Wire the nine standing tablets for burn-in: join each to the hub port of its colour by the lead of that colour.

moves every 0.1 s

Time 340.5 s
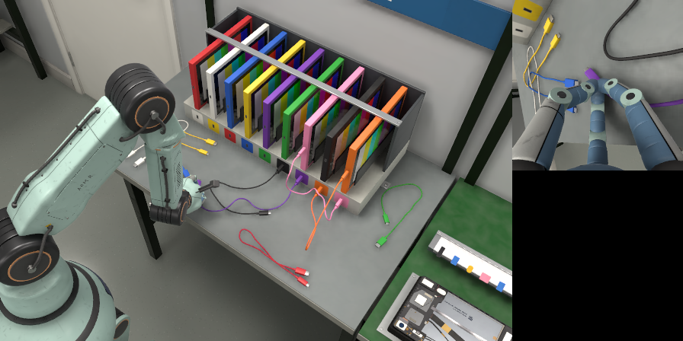C552 R457797466512568572489573432000t500495648i505503649m495503649e449667424

Rt500529480i464479466m536479466
hold
Rt500520486i473484476m527484476
Rt500504495i492495491m508495491
Rt500492498i506503497m494503497
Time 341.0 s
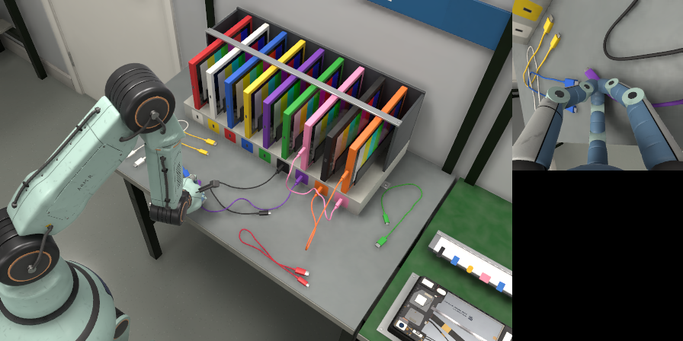C552 R457797466512568572489573432000t500493647i506503647m494503647e449667424

Rt500492499i508504498m492504498
Ri509505500m491505500
Ri505503501m495503501
Ri501501501m499501501
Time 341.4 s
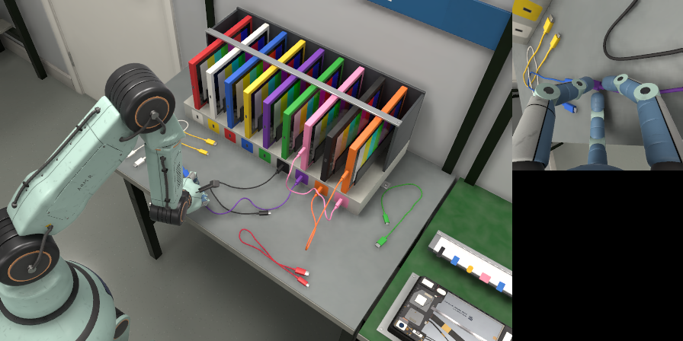C552 R457797466512568572489573432014t500486646i513508647m486508646e449667424

hold
R500500499
R500499497
R499497493
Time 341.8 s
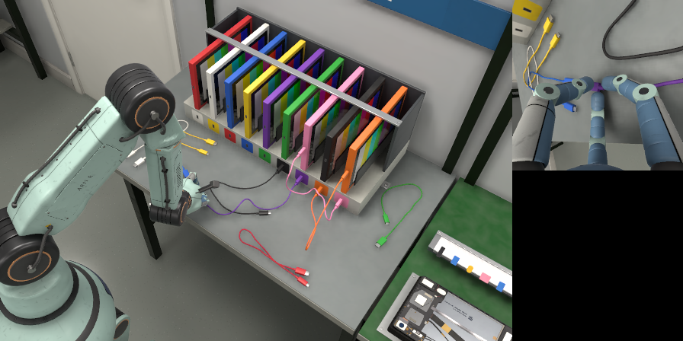C552 R457797465512568572489573432013t500486646i513507647m487507647e449667423

R499494491
R499494491
R499496493
hold
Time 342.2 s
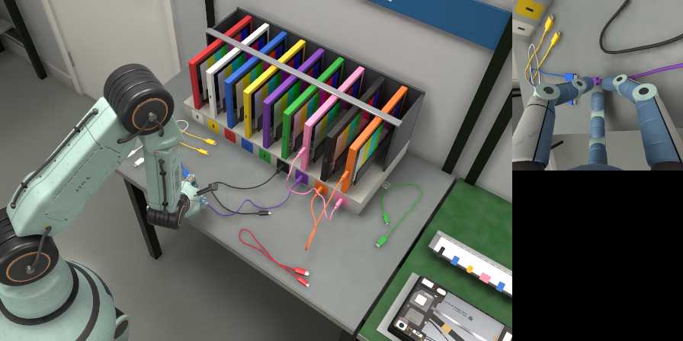C552 R457795461512568572489573432013t500486646i513507647m487507647e449665421

hold
R500500500
hold
R500500500500498500500
R502500500500493500500
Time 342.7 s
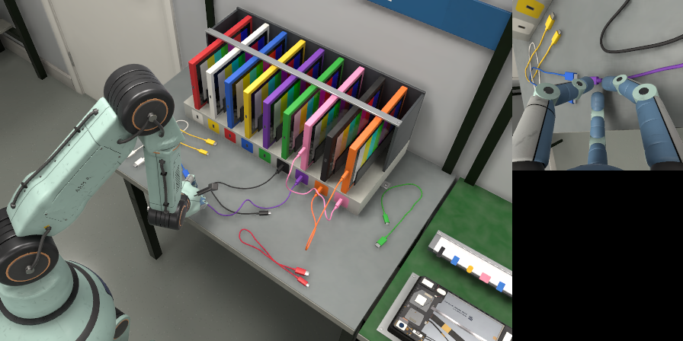C552 R457795462510568572491573432013t500486646i513507647m487507647e449665420

R504499500500487500500
R505499500500484500500
R505499500500483500500
R504500500499483500500
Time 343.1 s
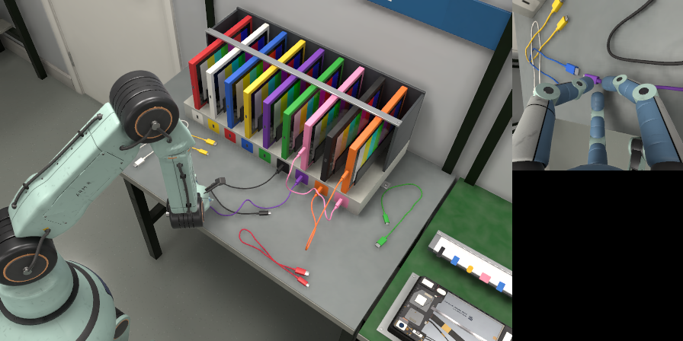C552 R458794462493568573507573432013t500486646i513507647m487507647e452665416

R504500500500484500500
R505499500500484500500
R505499500500483501500
R504500501499483501500
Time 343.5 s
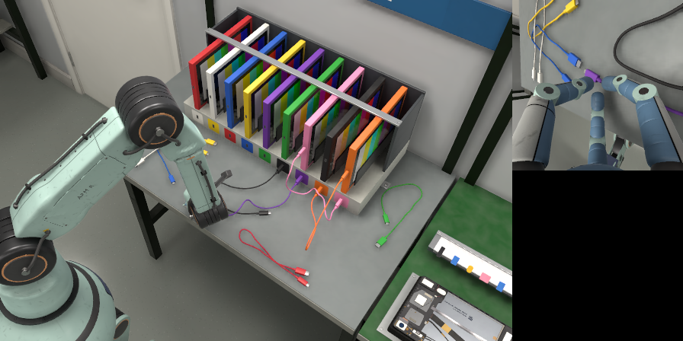C552 R459794462475568569524573436013t500486646i513507647m487507647e455666414

R503500500499484500500
R502499500500490500500
hold
hold
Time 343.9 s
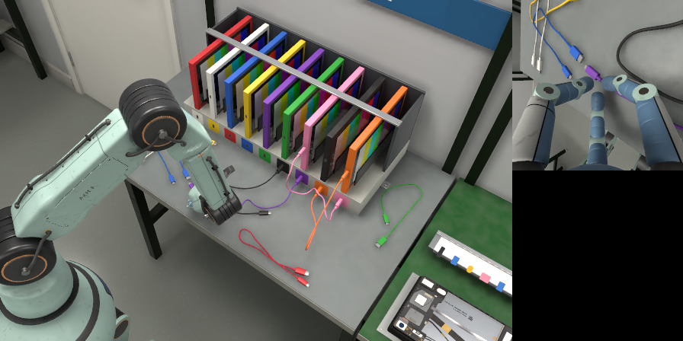C552 R460794461467568565531573439013t500486646i513507647m487507647e456668414

hold
Rt500495501
hold
hold
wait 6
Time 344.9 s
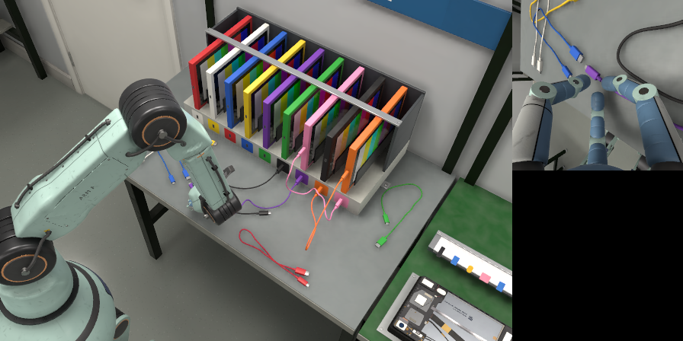C552 R460794462467568565531573439016t500481647i513507647m487507647e456668414

R500501501500499500500
R499502503500496500500
R498502505500495500500
R497502505500494500500
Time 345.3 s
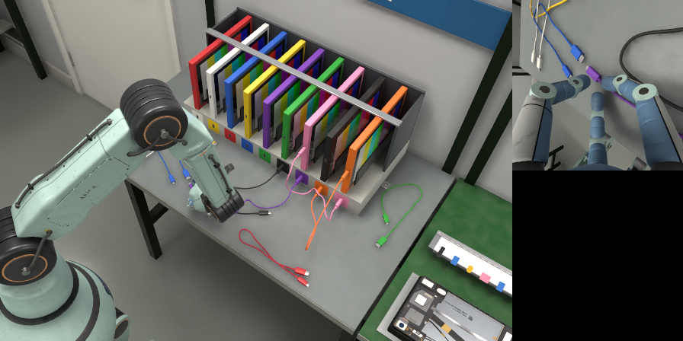C552 R459794463463568563534573441016t500481647i513507647m487507647e456669415

R497501505500494500500
R497501505500494500500
R497502505500496500500
R498502505
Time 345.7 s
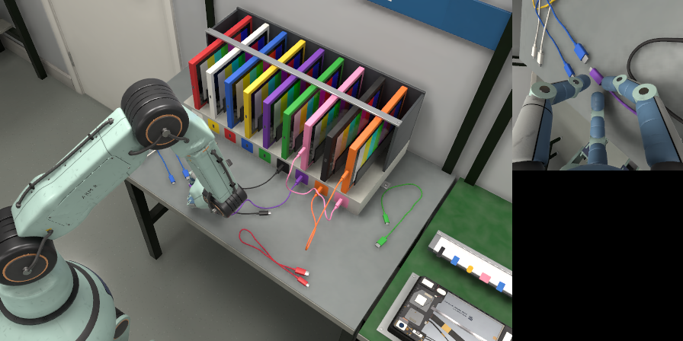C552 R458795465459569560538573443016t500481647i513507647m487507647e456670417

R498502504
R497503504
R497504503
R498504502
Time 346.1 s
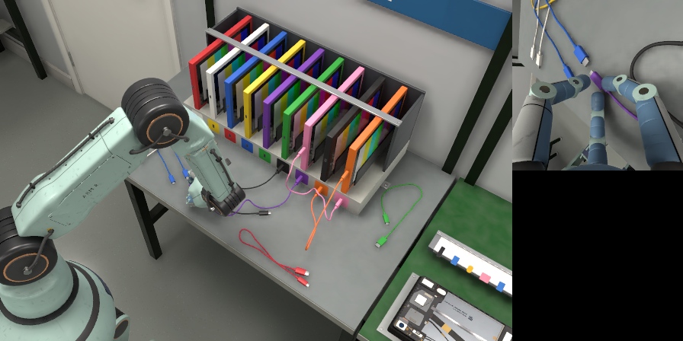C552 R457797466459569560538573443016t500481647i513507647m487507647e456671418

R500503501
R500502500
R500502500
R500503500
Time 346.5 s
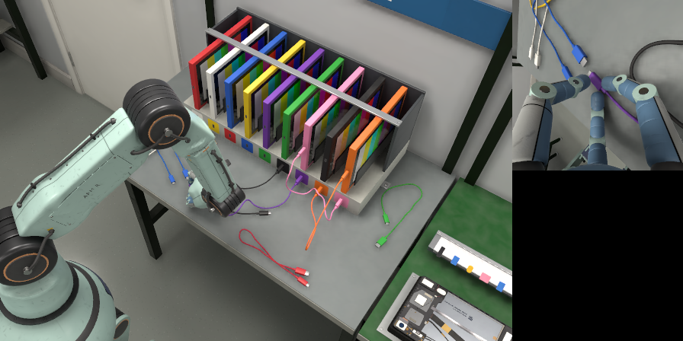C552 R457798467459568560538573443015t500481647i512507647m487507647e456672419

R500503500
R500503500
R500500500
hold
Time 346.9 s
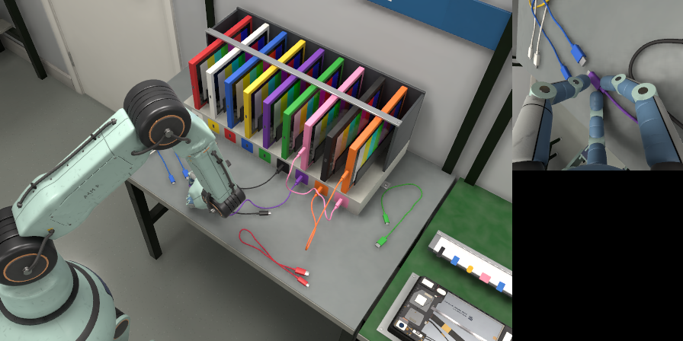C552 R457798466459568560538573443015t500481647i512506647m488506646e457673419

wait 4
Rt500502499i498500500m501500500
R500501501t500506499i495498500m505499500
R500502500
R500502500t500505500i500501500m500501500
R500502500t500504500
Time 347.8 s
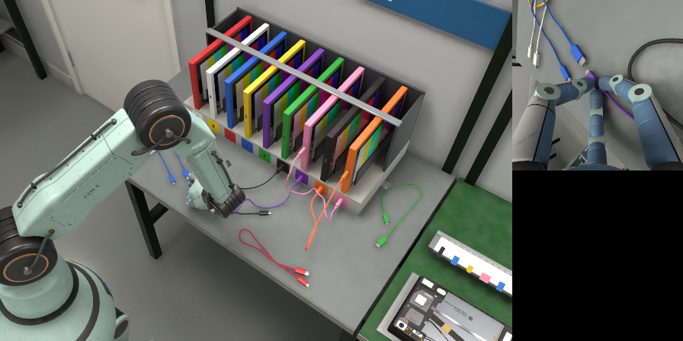C552 R457798466459568560538573443008t500487646i511504647m489504647e457673419

Rt500504501
R500502500t500505500
Rt500505500
Rt500506500m500503501
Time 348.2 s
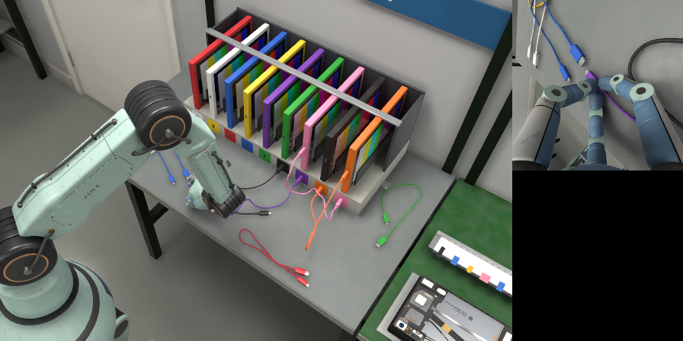C552 R457798466459568560538573443004t500492647i511503646m489503646e457673419

Rt500505500
Rt500502499i499502500
Rt500507496i491498497m508498497
hold
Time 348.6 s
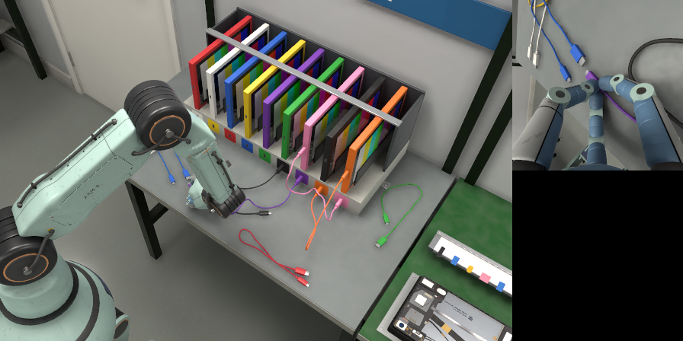C552 R457798466459568560538573443003t500494647i511504646m489504646e457673419

hold
hold
hold
R500499501
R500496501
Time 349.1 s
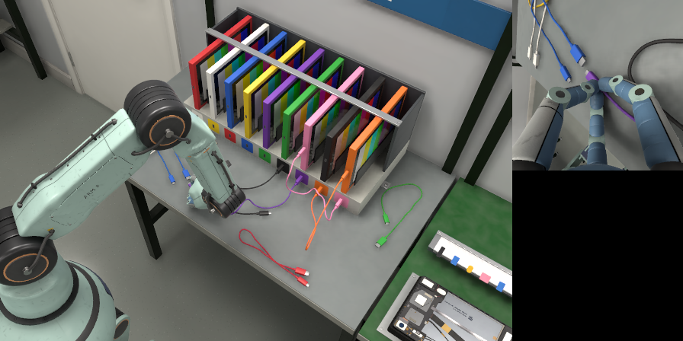C552 R457798466459568560538573443000t500496647i509504646m491504646e457673419

R500491500
R500487500t500506497i493496496m506497497
R500484500t500507496i492496495m507496496
R500482500i491495495m508495495
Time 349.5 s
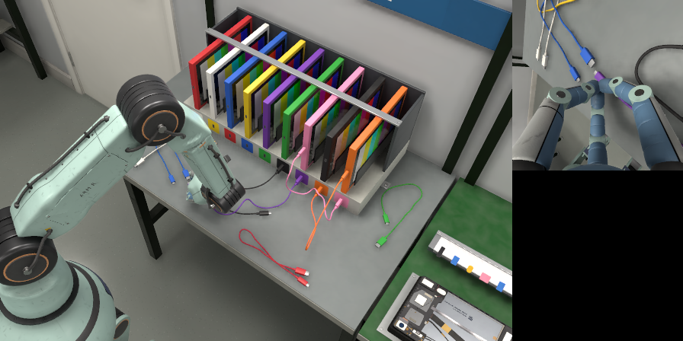C552 R457792466459569560538573443000t500496646i508505646m492505646e454669417

R500488500t500508495i490494494m509495494
Rt500509495i490494494m510494494
Rt500510495i489493493m511493494
Rt500504499i496497498m503498499
R500501499t500502499i498499499m501499500
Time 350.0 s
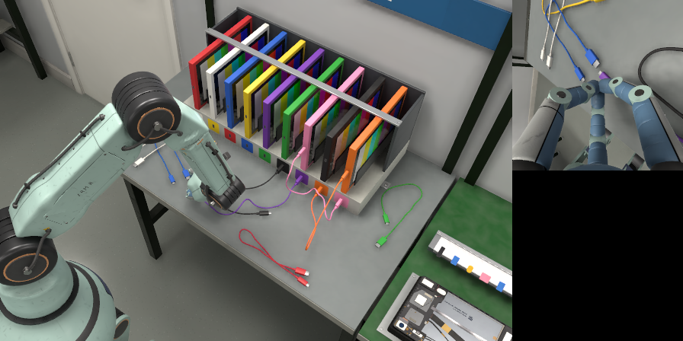C552 R457790466459569560538573443000t500496647i508505646m492505646e453666417

R503505495t500499499i500500499m500500499
R506509491t500493499i503502500m497502500
R507511490t500490500i505503501m496503501
R507510491
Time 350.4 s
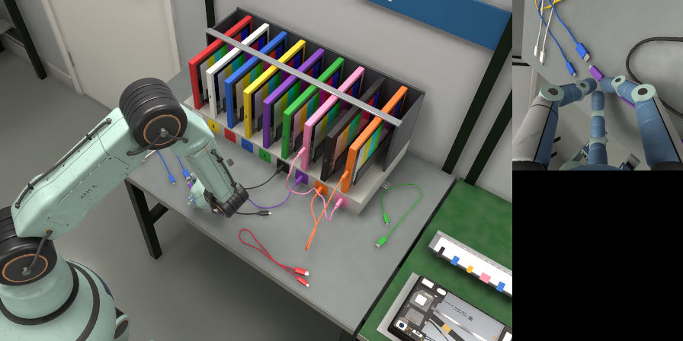C552 R459794463459568560538573443009t500488646i511507646m489507646e456669415

R504507494
Ri501500500m499500500
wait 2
Rt500496500
hold
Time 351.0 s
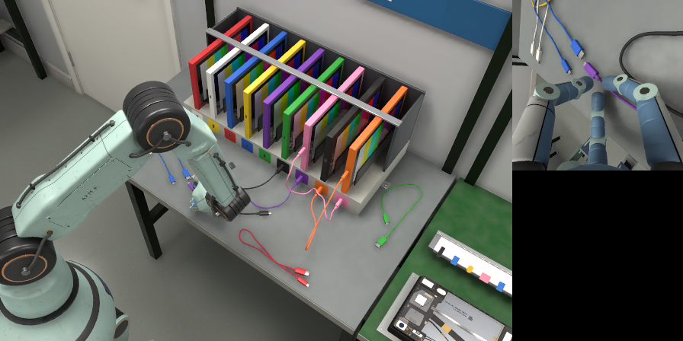C552 R460795462459568560538573443014t500485647i513507647m488507647e457670415

Rt500496500
hold
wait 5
R499500501
R498500503501499500500
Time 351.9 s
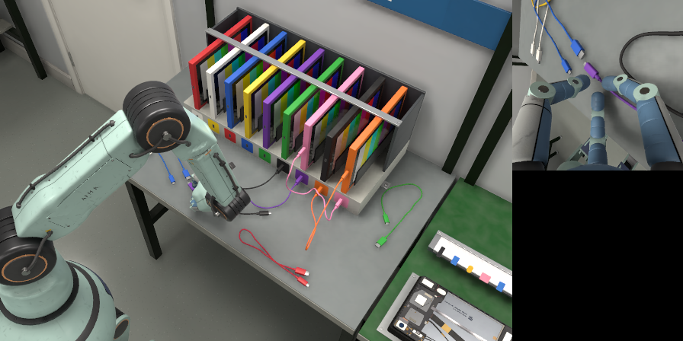C552 R460795462459568560538573443016t500481647i513507647m488507647e457670415

R497500504
R497501505500499500500
R497501505
R497501505500499500500
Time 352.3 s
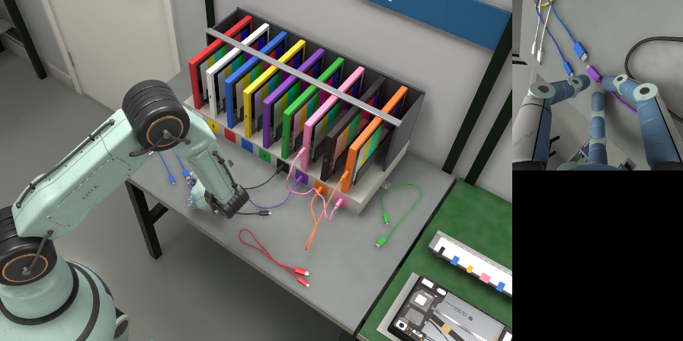C552 R459795464458568560539573444016t500481647i513507647m488507647e456671416

R497500505500499500500
R497501504500499500500
R497502504
R497503504
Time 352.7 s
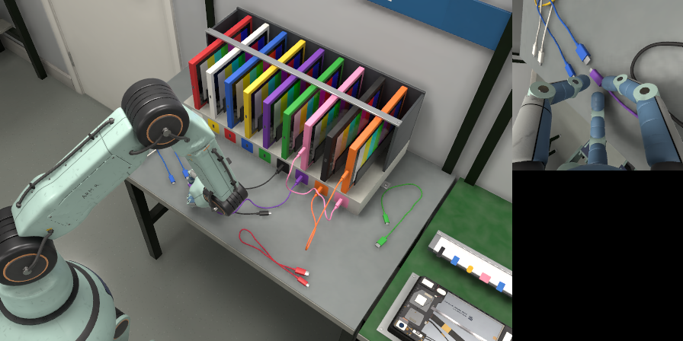C552 R457795466457568559540573445016t500481647i513507647m488507647e456671418

R497503504
R498503503
R499503502
R500503500
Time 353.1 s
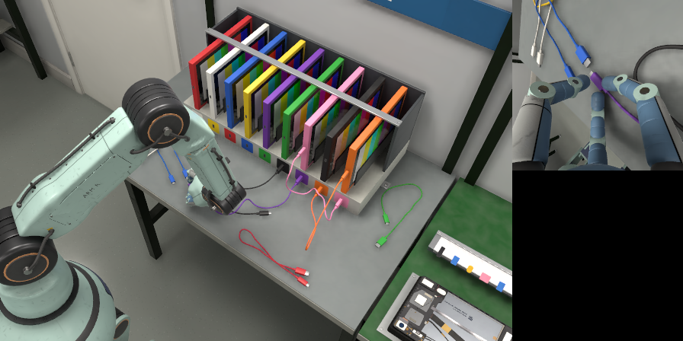C552 R456797467457568559540573445016t500481647i513507647m488507647e456672419

R500503500
R500503500
R500502500
R500503500
